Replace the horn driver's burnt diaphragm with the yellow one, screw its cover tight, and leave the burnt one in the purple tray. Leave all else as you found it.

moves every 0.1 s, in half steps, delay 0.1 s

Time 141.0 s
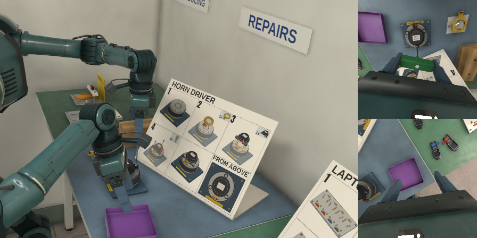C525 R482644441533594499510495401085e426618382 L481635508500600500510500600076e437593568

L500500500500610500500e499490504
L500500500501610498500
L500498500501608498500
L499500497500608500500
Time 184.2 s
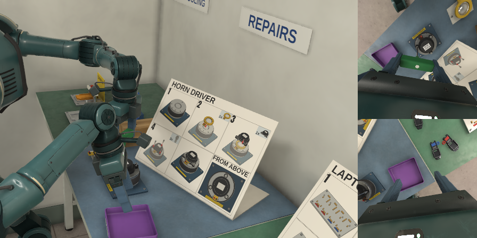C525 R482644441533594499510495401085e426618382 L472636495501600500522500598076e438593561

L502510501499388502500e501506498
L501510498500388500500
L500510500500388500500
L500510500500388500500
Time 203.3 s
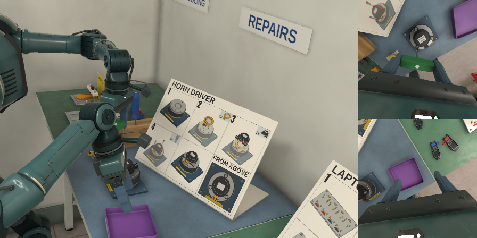C525 R482644441533594499510495401085e426618382 L465637509500600500464500407076e435592578

L500508500500480500500
L500508500500446500500e499500502
L500508500500412500500e499500502
L501508498500396500500e501502498
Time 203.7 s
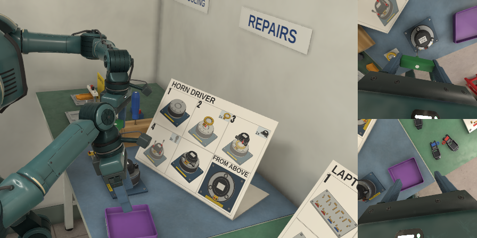C525 R482644441533594499510495401085e426618382 L465637509500600500491500400076e435591578

L501508498500392500500e501504496
L501508498499390502500
L500508500499392502500
L500508500500392500500
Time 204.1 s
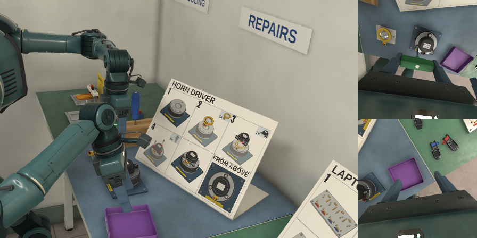C525 R482644441533594499510495401085e426618382 L465637509500600500564500424076e435592577

L501508498500392500500
L501508498499390502500e501502498
L500508500499390502500
L500510500500392500500
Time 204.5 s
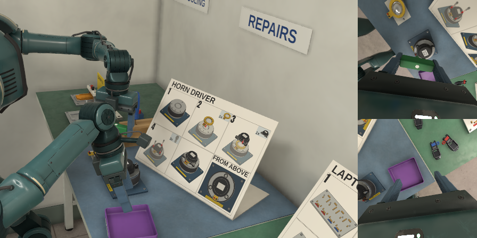C525 R482644441533594499510495401085e426618382 L465637509500600500600500493076e435592577

L500510500500392500500
L500510500498392499500
L500510500497392501500
L503510499499390502500e501504498
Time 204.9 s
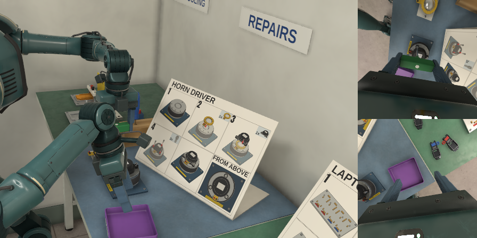C525 R482644441533594499510495401085e426618382 L465637509500600500582499558076e435593577

L503510499499390502500
L500510500500392500500
L500510500498392499500
L500510500498392499500
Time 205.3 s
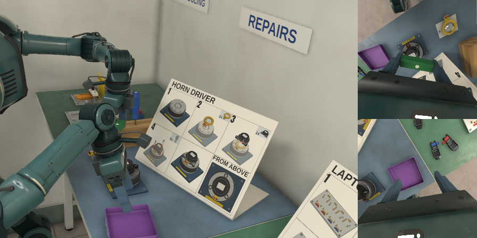C525 R482644441533594499510495401085e426619382 L465637509500600500506500600076e435594577

L500510500500390500500
L501510498500392500500
L500510500500392500500e499504502
L500510500500392500500
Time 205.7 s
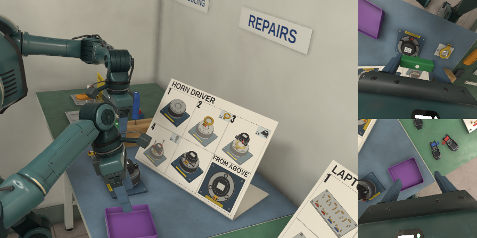C525 R482644441533594499510495401085e426619382 L465637509500600500433499574076e435596577

L500510500500390500500
L500510500500392500500
L500508500500400500500
L500504500500436500500
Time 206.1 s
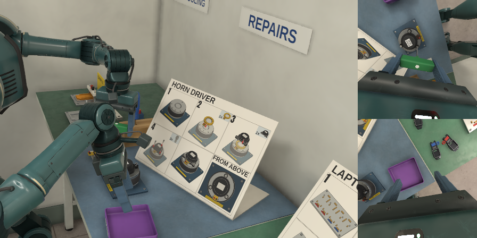C525 R482644441533594499510495401085e426619382 L465637509500600500400500504076e435597576

L500498500501474498500
L500494500
L502492501500506500500
L502494501500544500500
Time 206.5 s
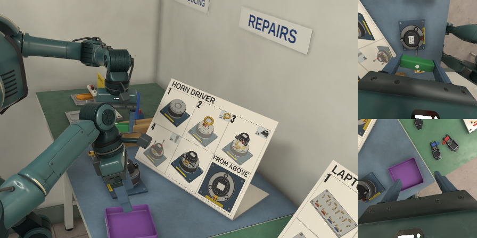C525 R482644441533594499510495401085e426619382 L465637509500600500401500485076e435598576

L501498498500586500500
L501500498500606500500e499490504
L501500498500608500500
L500500500500608500500
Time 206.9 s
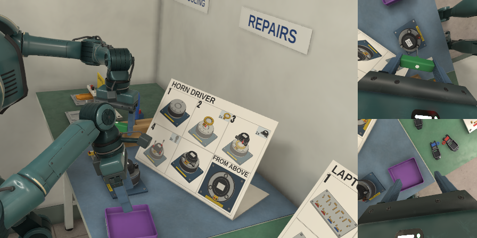C525 R483644441533594499510495401085e426618382 L465636509500600500411500545076e435596576

L500500500500608500500
L500498500498608499500
L500500500500608500500e499492502
Re500502500 L500500500500610500500
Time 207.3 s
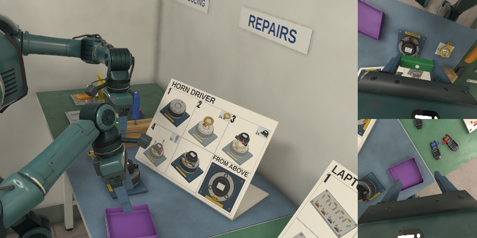C525 R482644441533594499510495401085e425618382 L465636509500600500471500596076e435595577

L501500498500608500500e503488499
Re504504501 L501500498500608500500
L500498500500608500500
L498498499498610499500
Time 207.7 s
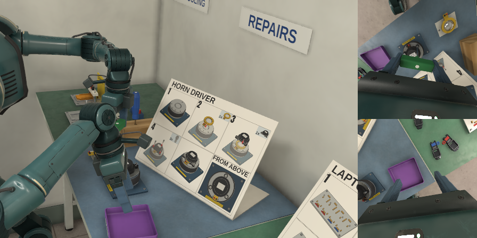C525 R483644441533594499510495401085e426618382 L466636509500600500548500588076e435592577

L500502500500608500500
L500500500500608500500
L500500500500608500500
L498498499498610499500
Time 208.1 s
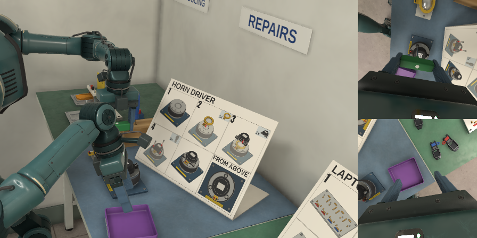C525 R482644441533594499510495401085e426618382 L465636509499600500597500526076e435593577

L500500500499610497500e499494504
L500500500501608498500
L500500500500608500500
L500500500500608500500
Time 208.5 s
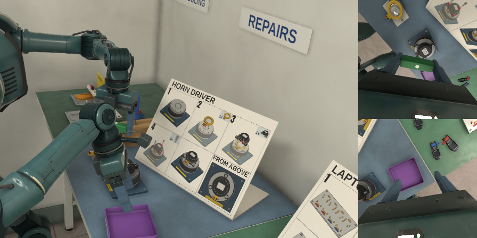C525 R482644441533594499510495401085e425617382 L465636509500600500585500448076e435592577

L499500502500608500500
L497500501501608498500
L498500499500610500500
L500498500500608500500e501490503
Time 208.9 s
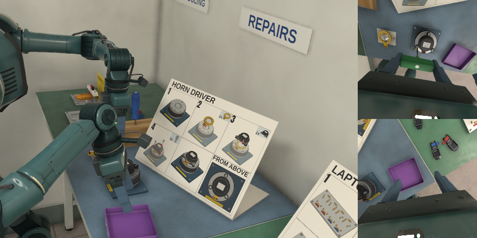C525 R482644441533594499510495401085e425617382 L465636509500600500522500402076e435592577

Re503508503 L502498501500600500500
L501500503500564500500
L500502500498524499500
L498510499
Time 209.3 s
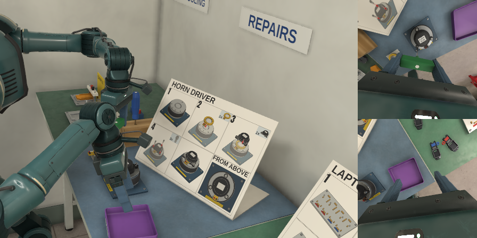C525 R482644441533594499510495401085e426618382 L465636509500600500464500407076e435590578

L500506500500500500500
L500506500
hold
hold
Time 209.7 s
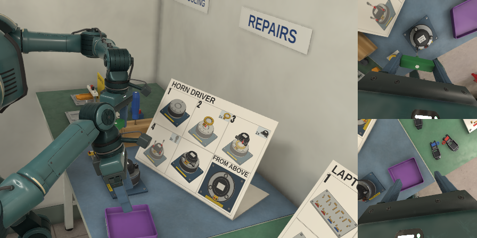C525 R482644441533594499510495401085e426618382 L465637509500600500464500407076e435591578

hold
L500506500500494500500
L500508500500480500500
L500508500500446500500
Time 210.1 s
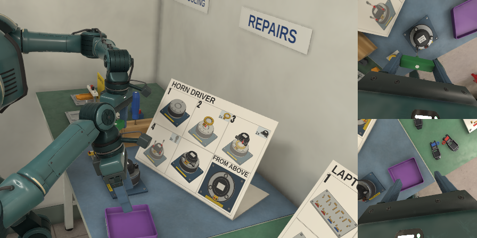C525 R482644441533594499510495401085e426618382 L465637509500600500467500406076e435591578

L500508500500412500500
L501508498500396500500
L501508498499392502500
L503508499499390502500
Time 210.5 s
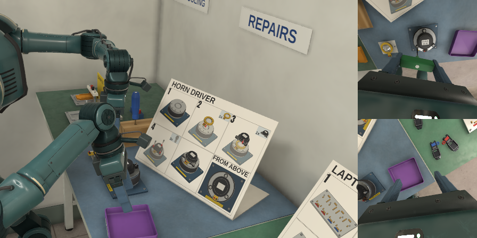C525 R482644441533594499510495401085e426618382 L465637509500600500529500404076e435592577

L500508500499390502500
L500508500500392500500
L500508500500392500500e500504500
L501510498499390502500e500502500
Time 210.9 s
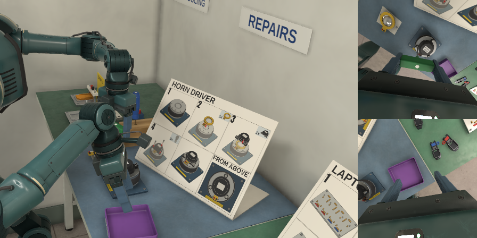C525 R482644441533594499510495401085e426618382 L465637509500600500589500454076e435593577

L501510498499390502500
L501510498500392500500
L500510500500392500500
L500510500498392499500
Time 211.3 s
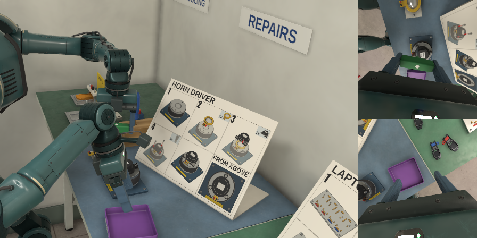C525 R482644441533594499510495401085e426618382 L465637509500600501595500531076e435594577

L502510501498390499500
L502510501497390501500e500506500
L503510499499392502500
L501510498500392500500
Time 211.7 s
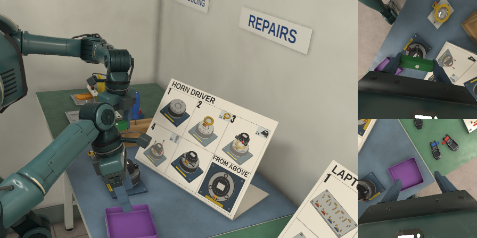C525 R482644441533594499510495401085e426618382 L465637509500600500553500585076e435595577

L500510500500390500500
L500510500498390499500
L500510500498392499500
L501510498500392500500e498496506
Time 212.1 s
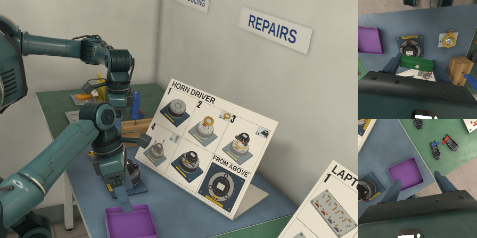C525 R482644441533594499510495401085e426618382 L465637509500600500466500594076e435597576

L501510498500392500500e500480506
L500510500500390500500e501488504
L500510500498390499500
L500510500500392500500
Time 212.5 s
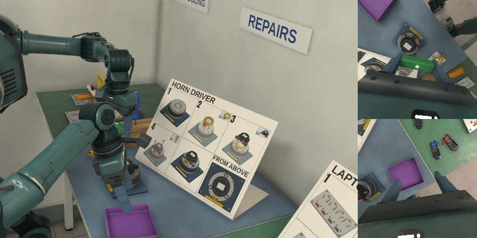C525 R482644441533594499510495401085e426619382 L465637509500600500414499551076e435594577

L500508500500400500500
L500504500500434500500
L502498501
L502494501
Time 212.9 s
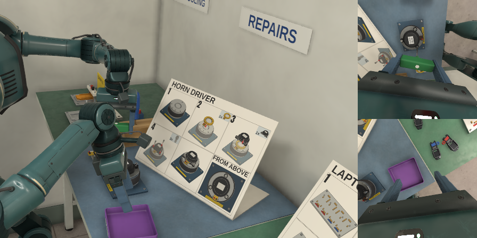C525 R482644441533594499510495401085e426619382 L465637509500600500401500486076e435595577

L500492500501506498500
L501494498501544498500
L501498498501584498500
L500500500500604500500e499492502
